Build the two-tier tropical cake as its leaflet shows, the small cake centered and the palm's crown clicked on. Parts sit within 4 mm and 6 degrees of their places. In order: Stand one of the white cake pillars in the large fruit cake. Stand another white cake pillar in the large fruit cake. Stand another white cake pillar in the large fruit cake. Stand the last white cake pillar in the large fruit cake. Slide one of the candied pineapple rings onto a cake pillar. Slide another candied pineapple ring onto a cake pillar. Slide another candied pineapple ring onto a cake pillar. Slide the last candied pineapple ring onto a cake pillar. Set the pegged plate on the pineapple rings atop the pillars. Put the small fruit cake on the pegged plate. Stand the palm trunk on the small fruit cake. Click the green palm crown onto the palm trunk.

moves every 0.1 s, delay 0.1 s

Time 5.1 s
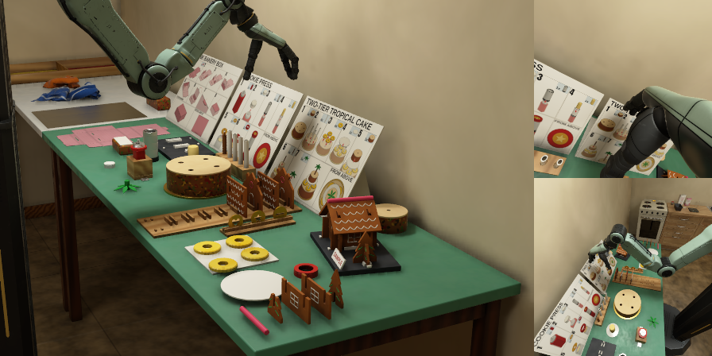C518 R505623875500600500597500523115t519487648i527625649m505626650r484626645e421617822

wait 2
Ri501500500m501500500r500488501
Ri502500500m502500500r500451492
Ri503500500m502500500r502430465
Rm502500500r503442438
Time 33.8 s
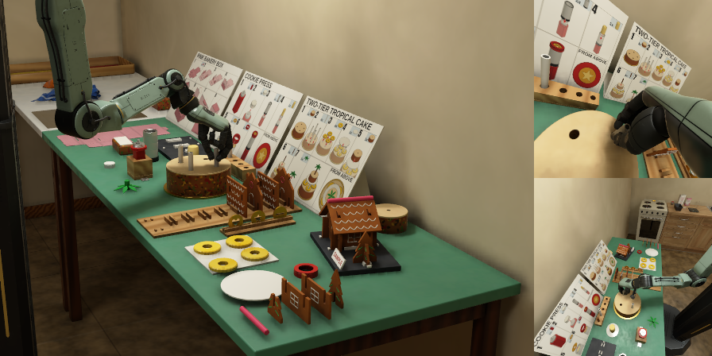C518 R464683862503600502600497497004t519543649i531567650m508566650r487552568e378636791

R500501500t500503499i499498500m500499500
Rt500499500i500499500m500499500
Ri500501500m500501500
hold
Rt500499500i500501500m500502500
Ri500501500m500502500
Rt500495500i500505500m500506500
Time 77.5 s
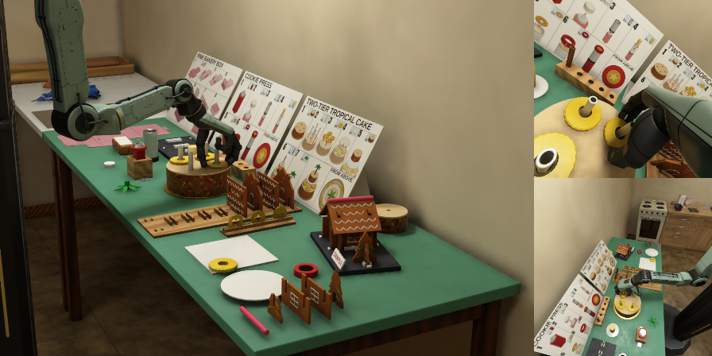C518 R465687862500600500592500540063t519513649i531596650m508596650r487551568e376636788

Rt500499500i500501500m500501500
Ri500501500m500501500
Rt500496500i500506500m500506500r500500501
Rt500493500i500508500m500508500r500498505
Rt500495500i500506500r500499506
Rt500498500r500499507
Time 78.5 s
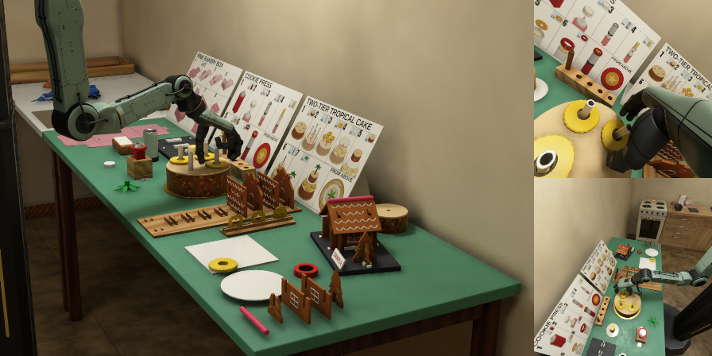C518 R465681862501600500592499540077t519508649i531604650m508604650r487548579e376636788

R502467496500501500500t500498500i500503500m500502500
R506469486500503500500
R510477474500504500500i500502500
R513488462500505501500
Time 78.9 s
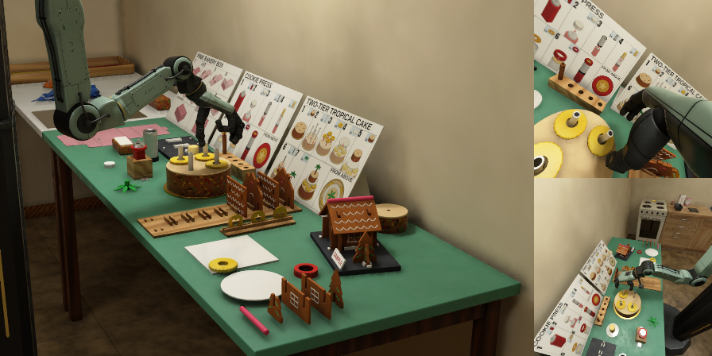C518 R468668856501600500593499537081t519506649i531607650m509606650r487548579e377636788

R515497454500506501500
R516502451499506500500
R515505451499506500500
R513505452499506500500
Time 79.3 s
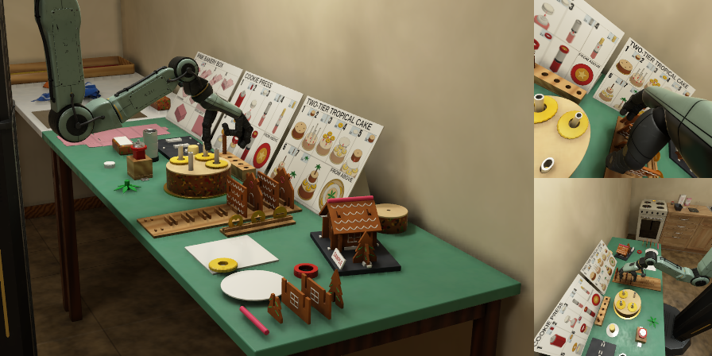C518 R474668835500600501596500528081t519506649i531607650m509606650r487548579e373636785

R511506451499506499500
R511506451499505499500
R510505450499505500500
R508505450499506500500
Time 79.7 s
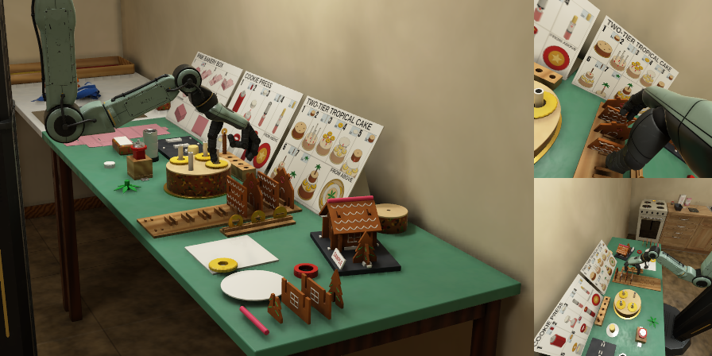C518 R479670812500600501598500520081t519506649i531607650m509606650r487548579e369636784

R507506451499506500500
R506506451499506500500
R506505450499506500500
R505504449499506500500
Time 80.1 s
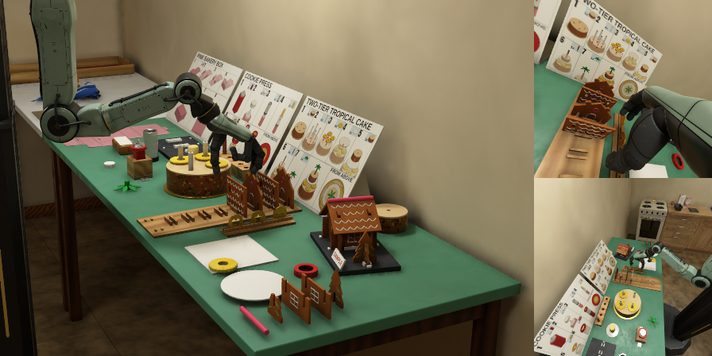C518 R481673790500600501599500512081t519506649i531607650m509606650r487548579e368636785

R503505450499506500500
R501506450499506500500
R500505450499506500500
R499504450499506500500
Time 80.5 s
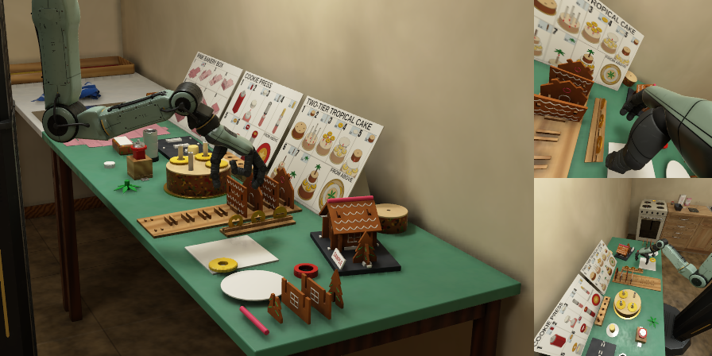C518 R482675767500600501600500503081t519506649i531607650m509606650r487548579e371636786

R499505450498506500500
R498505450499506500500
R496505450499505500500
R495505450499505500500
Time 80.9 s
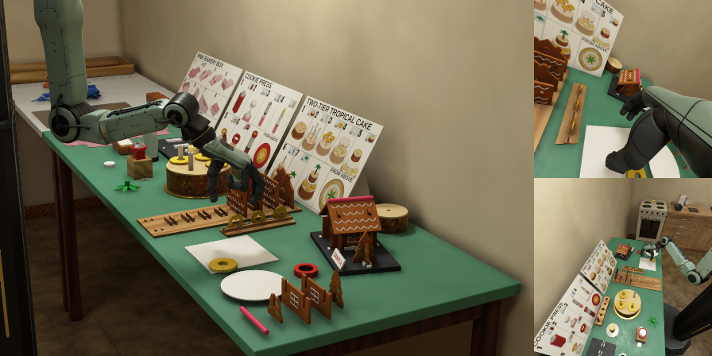C518 R480677745500600501600500494081t519506649i531607650m509606650r487548579e376636783

R493507451499506500500
R493510452499506501500
R492515455499506501500
R493522462499506500500
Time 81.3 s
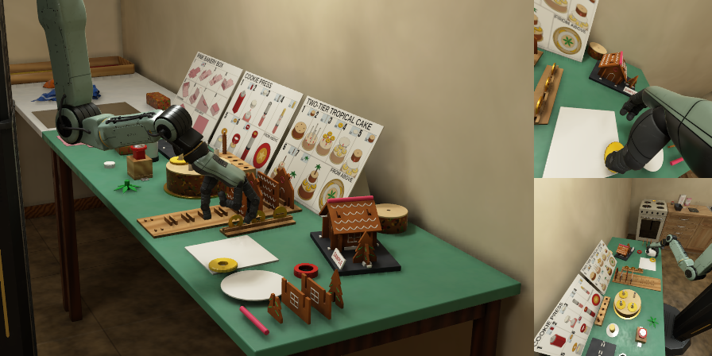C518 R477682723500600501599500486081t519506649i531607650m508606650r487548579e382636778

R495526473499505500500
R497524486499503500500
R498518495499502500500
hold
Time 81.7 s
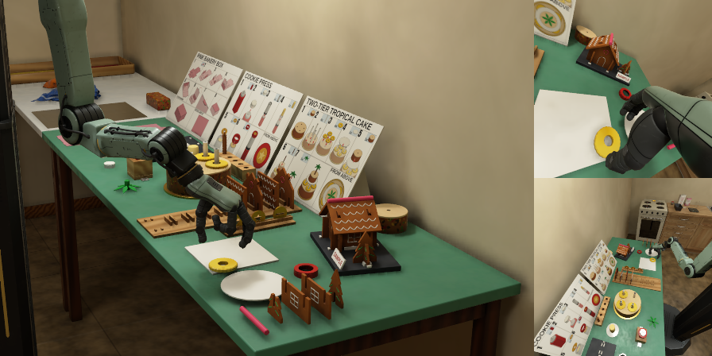C518 R475692715500600501598500480081t519506649i531607650m508606650r487548579e383635776

R500502501
R500500501499500500500
hold
R501504500i500499500
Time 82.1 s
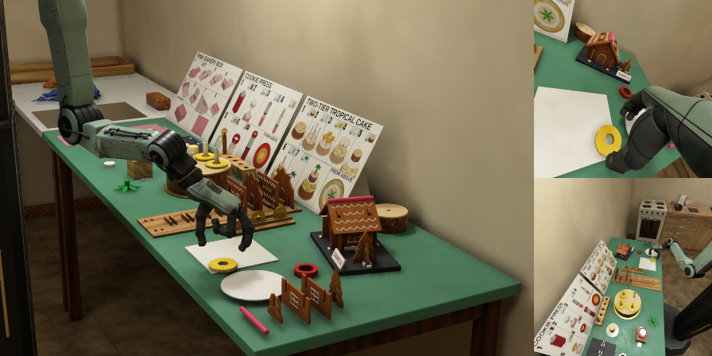C518 R475692715500600500598500480081t519506649i531607650m508606650r487548579e382635776

R501513501
R500520501
R500522500
R500520499t500503500i500497500m500497500
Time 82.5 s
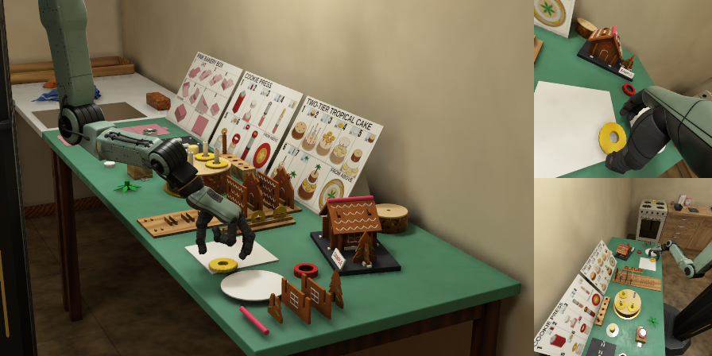C518 R475700715500600500598500480081t519506649i531606650m508606650r487548579e383635776

R500515500t500505500i500495500m500495500
R500509500t500505500i500495500m500495500
R500504500t500505500i500495500m500495500
Rt500504500i500495500m500495500
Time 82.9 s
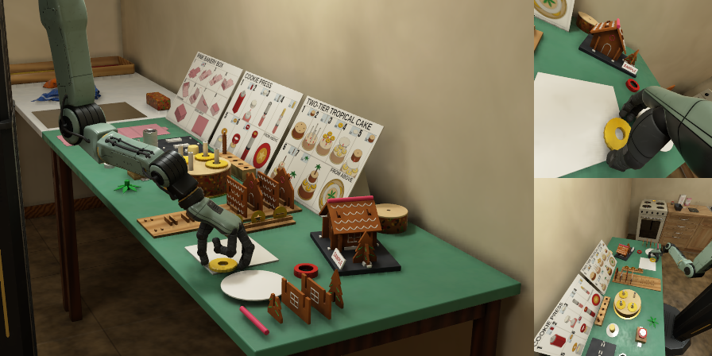C518 R475705715500600500598500480070t519511649i531600650m508601650r487548579e383635775

Rt500504500i500495500m500495500
Rt500504500i500495500m500495500
Rt501500500i500495500m500499500
Rt500501500i500499500
Rt500505500i500499500m500498500r500500499
Rt500510500i499497500m500496499r500500497
Rt501512500i499496500m500495499r500500496
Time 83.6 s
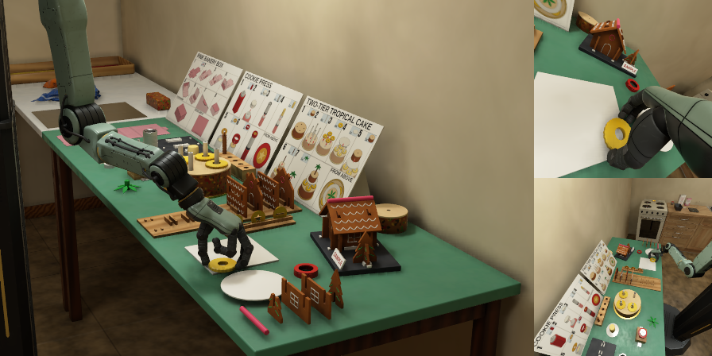C518 R475705715500600500598500480063t519513649i531595650m508596650r487548579e383635775

Rt501510499
R500498500t501511499i500494499m500494499r500500497
R500492500m500493499r500500497
R500481501t500510499i500494499r500500497
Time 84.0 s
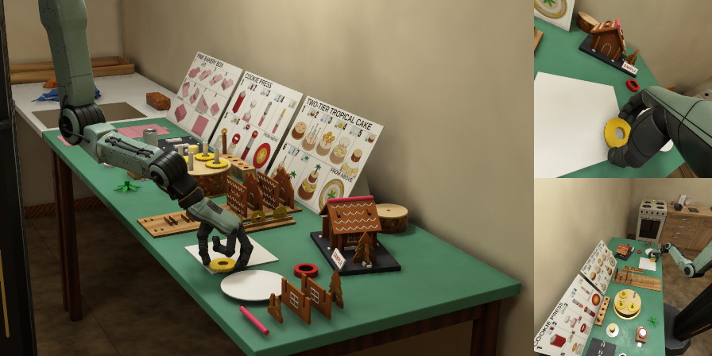C518 R475704715500600500598500480060t520515649i531595650m508595650r487548574e383635776

R500468503500501500500r500501497
R501459507500502500500
R501455514500502501500t500511499m499495499r500501497
R502456522500502501500
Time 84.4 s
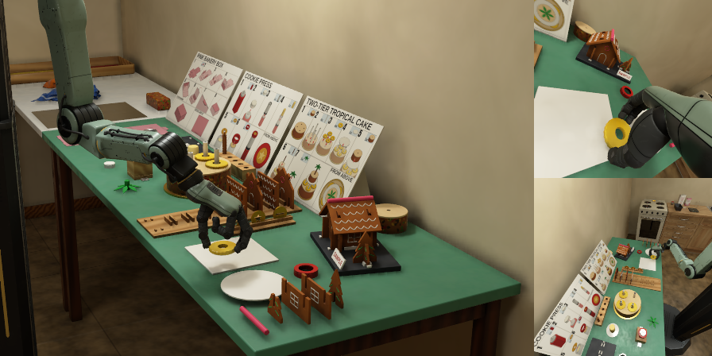C518 R475689717500600499598499478060t519515649i531594650m509594650r487549571e381636778

R503460531501503500500
R502465538501503500500m500495499r500501498
R501471543
R500478547501502501500
